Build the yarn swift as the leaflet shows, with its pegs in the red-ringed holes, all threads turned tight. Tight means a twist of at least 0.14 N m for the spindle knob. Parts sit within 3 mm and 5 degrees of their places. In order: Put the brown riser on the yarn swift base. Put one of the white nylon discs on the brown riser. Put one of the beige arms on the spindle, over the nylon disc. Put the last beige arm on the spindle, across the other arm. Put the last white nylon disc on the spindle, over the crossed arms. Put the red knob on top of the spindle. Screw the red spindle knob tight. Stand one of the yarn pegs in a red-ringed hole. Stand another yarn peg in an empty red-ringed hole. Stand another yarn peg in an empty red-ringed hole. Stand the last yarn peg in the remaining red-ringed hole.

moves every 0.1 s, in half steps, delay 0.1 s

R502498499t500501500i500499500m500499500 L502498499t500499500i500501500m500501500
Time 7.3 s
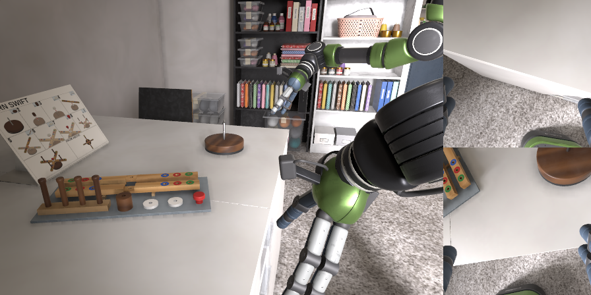C522 R552572520448586499533522592126t500425646i512574647m488574647e648514478 L526573334456590504506498600126t500575645i512426647m488426647e626513354

R505484496503502503500t500509500i500491500m500491500 L506490487499496503500t500491500i500509500m500509500
R510464492508502506500t500512500i500488500m500488500 L513478466498488507500t500488500i500512500m500512500
R519434487514504510500t500511500i500489500m500489500 L522462435496480512500t500489500i500511500m500511500
R525406481519506512500t500510499i500490499m500490499 L531446407495470517500t500489500i500511500m500511500
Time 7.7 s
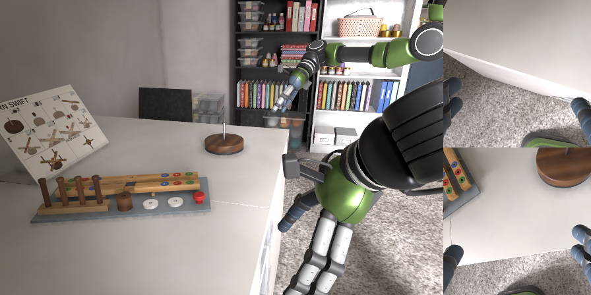C522 R552570519447585501533520592112t500435646i512564647m488564647e650514477 L527571332454589503503499600113t500566646i512436647m488436647e627513354

R529384475524508515500t500511500i500489500m500489500 L537434387495464521500t500489500i500511500m500511500
R532372472527510518500t500511500i500489500m500489500 L540430378493462524500t500489500i500511500m500511500
R532370472527510518500t500512500i500488500m500488500 L539426374493460524500t500489500i500511500m500511500
R531372474527510518500t500511500i500489500m500489500 L540426372492460524500t500489500i500511500m500511500
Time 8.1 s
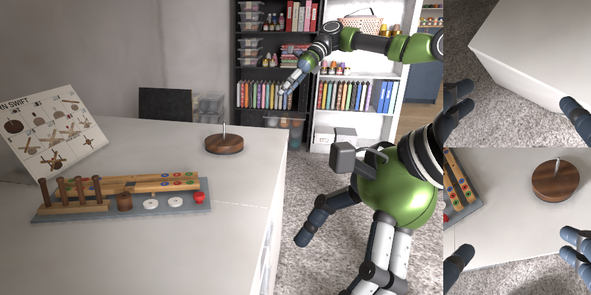C522 R557552516441580514536511593087t500447646i512552647m488552647e659514468 L532561314445583491485501599088t500553646i512448647m488448647e632514355

R526388478524508515500t500511500i500489500m500489500 L539426374493460524500t500489500i500511500m500511500
R523408481519506512500t500504500i500497500m500497500 L537428377492460524500t500494500i500505500m500505500
R517438488514504510500t500516498i500488499m500488499 L534436393493464522500t500491499i500507499m500507499
R511464494t500503500i500498500m500498500 L530446411493470517500t500497500i500503500m500503500
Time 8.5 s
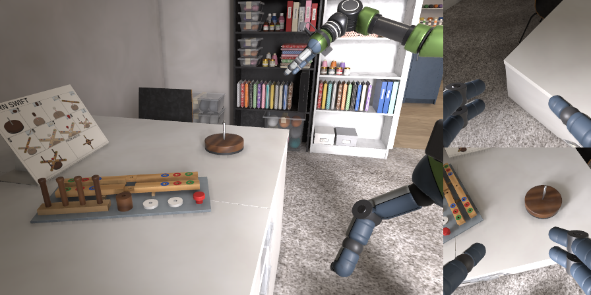C522 R560535513436572526540502592067t500457646i512542647m488542647e667513461 L537550294439575476465500594067t500542646i512458647m488458647e634514355

R506484498t500516497i500487498m500487498 L521462440496480512500t500491498i500508499m500508499
Rt500496500i500501500m500501500 L513478466t500478495i500518497m500518497
L505490485499494503500t500493500i500505500m500505500
Rt500492501 Lt500506502i500497501m500497501
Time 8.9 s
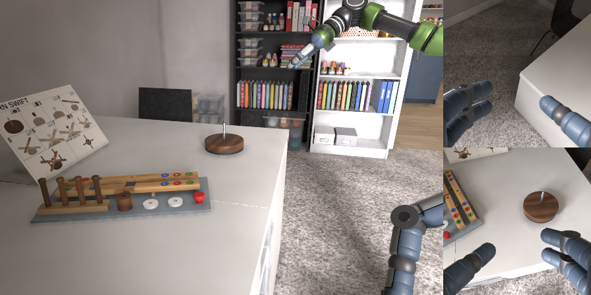C522 R561532512435571529540500591050t500467644i512534646m488534646e669513460 L540544284437571468455499589040t500527643i512470645m488470645e635514355

Lt500513503
Lt500509501
hold
hold
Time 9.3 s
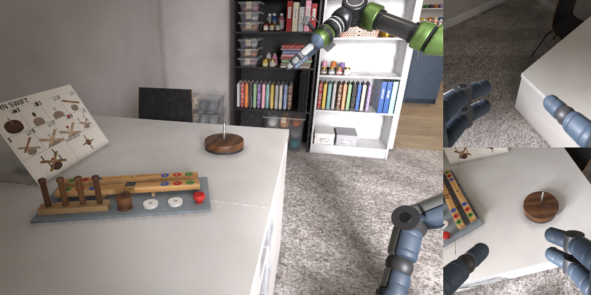C522 R561532512435571529540500592059t500461645i512537646m488537646e669513460 L539544284437571468454500589057t500538646i512464647m488464647e635514354

L504498501i500499500m500499500
R505498502 L504496501
hold
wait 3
B501500497
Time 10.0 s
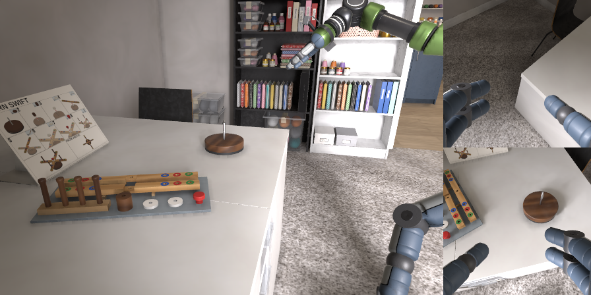C522 R561532512435571529540500591059t500461645i512537646m488537646e669513460 L540544284437571468454500589058t500538646i512463647m488463647e635514355

B504502490
B509504479
L501500502 B513505468
R497502499 B517506458
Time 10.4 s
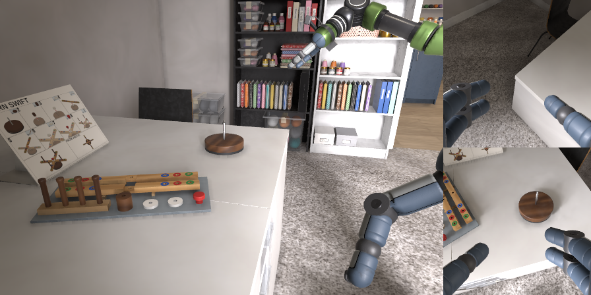C522 R564532516436570531544500590059t500461645i512537646m488537646e669513459 L533544289436571470458500591058t500538646i512463647m488463647e631514355

B521508449
B525509441
B527509433
B529510428
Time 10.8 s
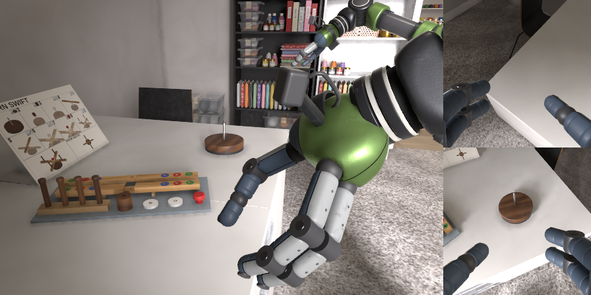C522 R571532529442570541557500582059t500461645i512537646m488537646e667513457 L505544310432571481472500596058t500538646i512463647m488463647e615514359

B531511423
B533511420
B534511418
B534511418
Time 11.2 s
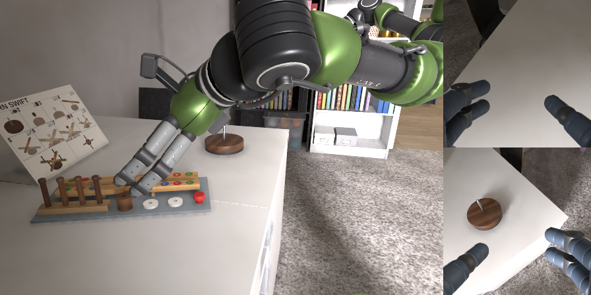C522 R584532544451570551573500569059t500461645i512537646m488537646e663513454 L476544342430571494492500600058t500538646i512463647m488463647e591514371

B533511419
B532510421
B530510425
B528510431
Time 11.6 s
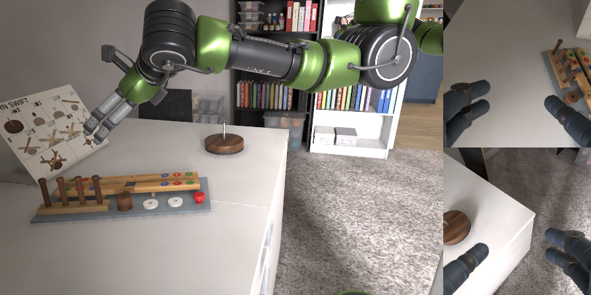C522 R605532560466571562588500547059t500461645i512537646m488537646e659513452 L447544394431571513518500598058t500538646i512463647m488463647e569514388

B525509438
B522508446
B518507455
B514506464
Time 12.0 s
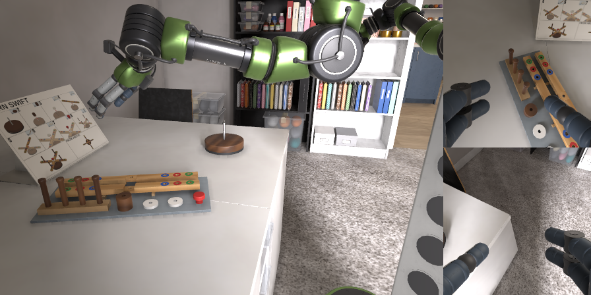C522 R621532567478571567595500531059t500461645i512537646m488537646e655513451 L437544431434571525535500594058t500538646i512463647m488463647e555514406

B510504474
B506502485
hold
hold
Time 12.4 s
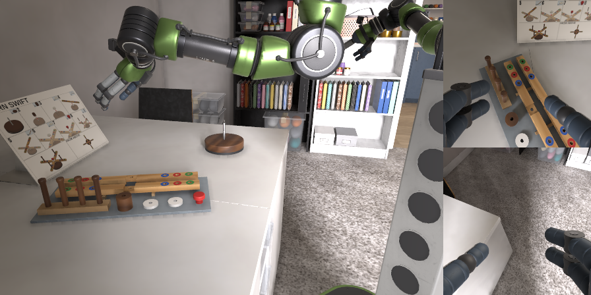C522 R627532569482571569597500525059t500461645i512537646m488537646e653513451 L435544445436571529541500591058t500538646i512463647m488463647e550514414

hold
hold
hold
hold
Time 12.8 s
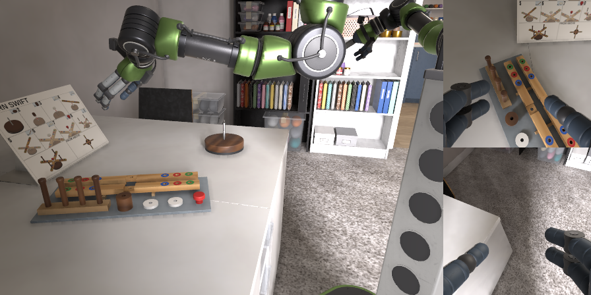C522 R628532569482570569597500525059t500461645i512537646m488537646e653513451 L435544445436571529541500591058t500538646i512463647m488463647e550514414

R502504499 L502502499
R504510499e500512500 L502510499e500512500
R503522497e500524500 L503522497e500524500
R503536497e500540500 L503536497e500540500
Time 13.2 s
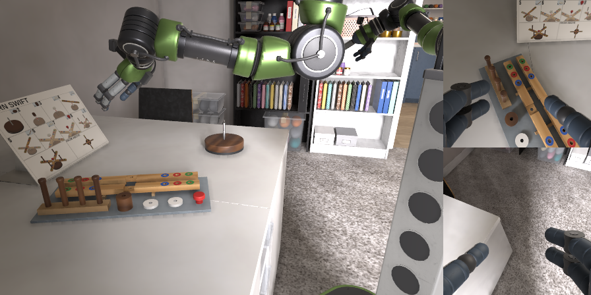C522 R628533569482571569597500525059t500461645i512537646m488537646e653513451 L435545445436571529541500591058t500538646i512463647m488463647e549514414

R501548497e500550500 L501546497e500550500
R502560499e500556500 L502558499e500556500
R502568499e499558498 L502566499e502558499
R502568499e499558498 L502568499e502558499
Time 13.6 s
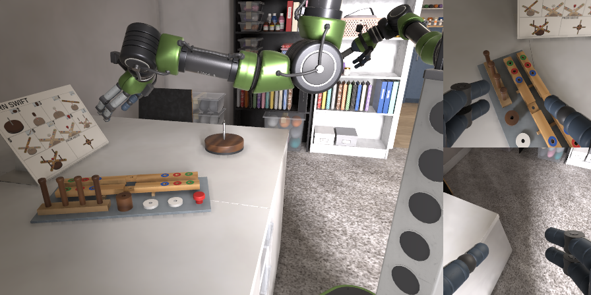C522 R628541569482571569597500525059t500461645i512537646m488537646e653520451 L435553445436571529541500591058t500538646i512463647m488463647e549521414

R502564499e499558498 L502564499e500558500
R501560497e500558500 L502560499e500558500
R501556497e500558500 L502554499e500558500
R501556497e500558500 L502556499e500558500
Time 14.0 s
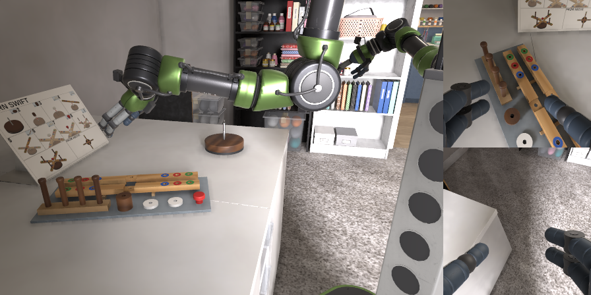C522 R628551569482571569597500525059t500461645i512537646m488537646e653529451 L435563445436571529541500591058t500538646i512463647m488463647e550530414

R502558499e500558500 L501556497e500558500
R502556499e500558500 L501556497e500558500
R502554499e500558500 L501554497e500558500
R502556499e500558500 L502554499e500558500
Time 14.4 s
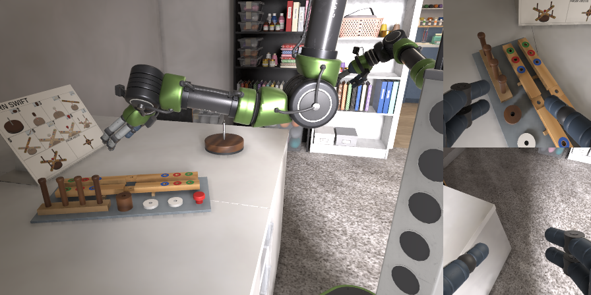C522 R627559569482571569597500525059t500461645i512537646m488537646e653538451 L435571445436571529541500591058t500538646i512463647m488463647e550539414

R504558499e500558500 L502556499e500558500
R504556499e500558500 L502556499e500558500
R502556499e500558500 L502556499e500558500
R501556497e500558500 L502556499e500558500
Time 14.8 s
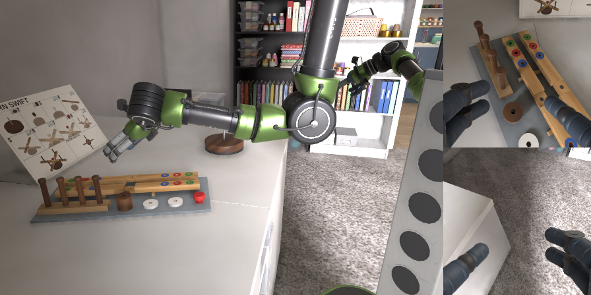C522 R628569569482571569597500525059t500461645i512537646m488537646e653547451 L435581445436571529541500591058t500538646i512463647m488463647e550548414

R501556497e500558500 L504554499e500558500
R501556497e500558500 L503556497e500558500
R502556499e500558500 L501554497e500558500
R502556499e500558500 L501556497e500558500
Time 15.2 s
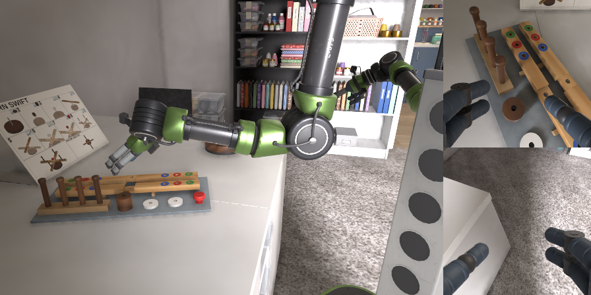C522 R628578569482571569597500525059t500461645i512537646m488537646e653556451 L435590445436571529541500591058t500538646i512463647m488463647e550557414

R502556499e500558500 L502556499e500558500
R502556499e500558500 L502554499e500558500
R502550499e501558502 L502548499e500558500
R502540499e499554503 L502538499e498552501
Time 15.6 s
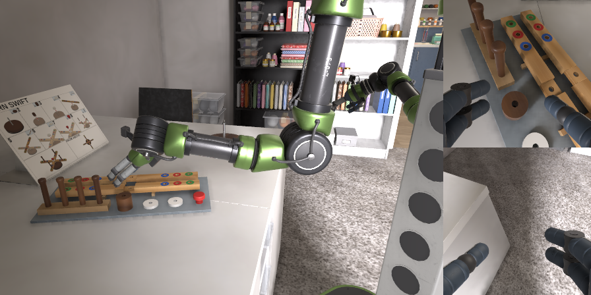C522 R628587569482571569597500525059t500461645i512537646m488537646e653565451 L435599445436571529541500591058t500538646i512463647m488463647e550566414

R502526499e501538502 L502526499e498538501
hold
hold
hold
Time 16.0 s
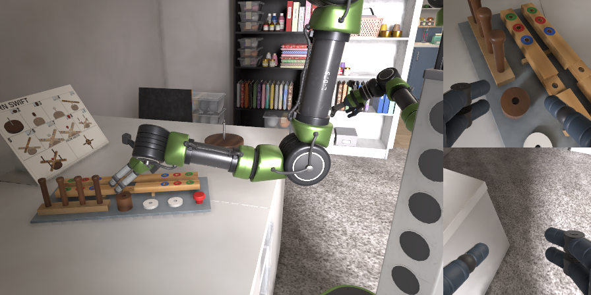C522 R628591569482571569597500525059t500461645i512537646m488537646e653572451 L435603445436571529541500591058t500538646i512463647m488463647e549573414

hold
L496522501
L491546505
L487564507
L487570507
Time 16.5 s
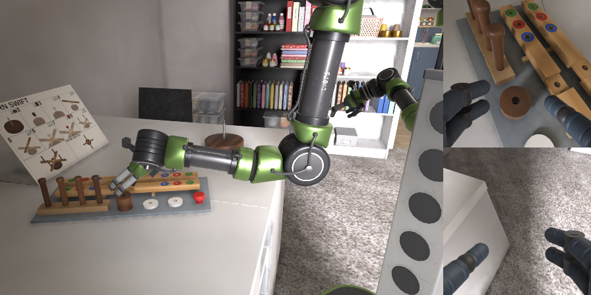C522 R628591569482571569597500525059t500461645i512537646m488537646e653572451 L434607445436571529541500591058t500538646i512463647m488463647e549573414

L489568504
L492562503
L496542501
hold
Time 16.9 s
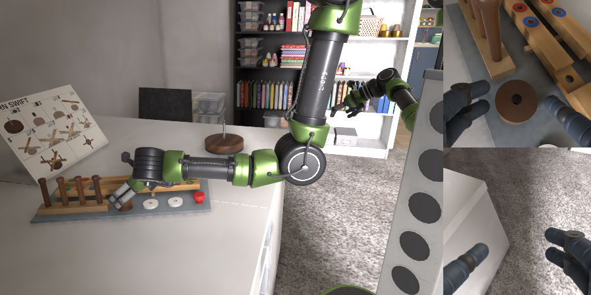C522 R628591569482571569597500525059t500461645i512537646m488537646e653572451 L432617446436571529541500591058t500538646i512463647m488463647e547573414

hold
L502502499t500496500i500504500m500504500
Lt500495500i500505500m500505500
Lt500495500i500505500m500505500
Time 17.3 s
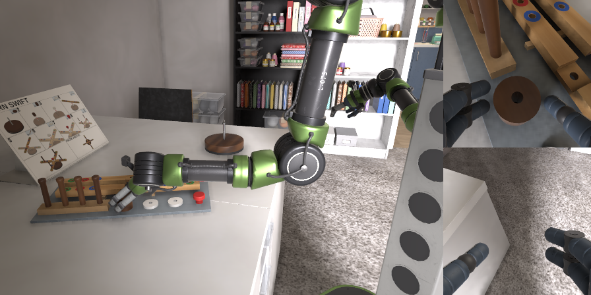C522 R628591569482571569597500525059t500461645i512537646m488537646e653572451 L432619446436571529541500591055t500537646i512465647m488465647e547573414

Lt500495500i500505500m500505500
Lt500495500i500505500m500505500
Lt500495500i500505500m500505500
Lt500494500i500505500m500505500
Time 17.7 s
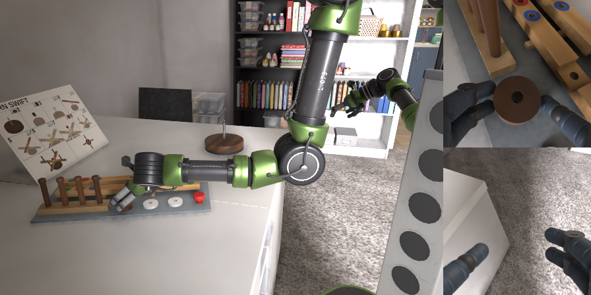C522 R628591569482571569597500525059t500461645i512537646m488537646e653572451 L432619446436571529541500591043t500531646i512470647m488470647e547573414

Lt500494500i500505500m500505500
Lt500498500i500505500m500505500
Lt500497499i500502499m500502499
Lt500493497i500505498m500505498
Lt500488497i500507498m500507498
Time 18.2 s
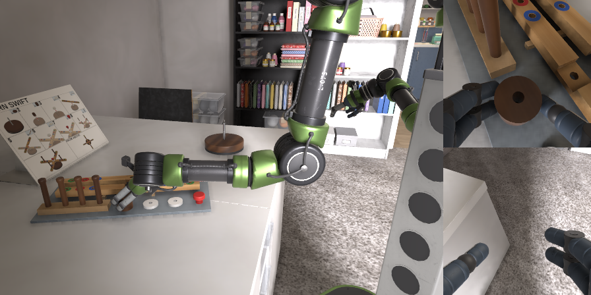C522 R628591569482571569597500525059t500461645i512537646m488537646e653572451 L432619446436571529541500591037t500528646i512474647m488474647e547573414

Lt500488497i500508498m500509498
hold
Lt500490497
Lm500510498
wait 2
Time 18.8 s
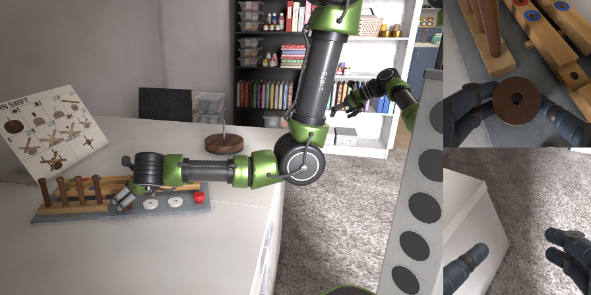C522 R628591569482571569597500525059t500461645i512537646m488537646e653572451 L432619446436571529541500591035t500526645i512474646m488473647e547573414

L502476499
L506452506500502500500
L521436529500506500500
L537434557500512500500
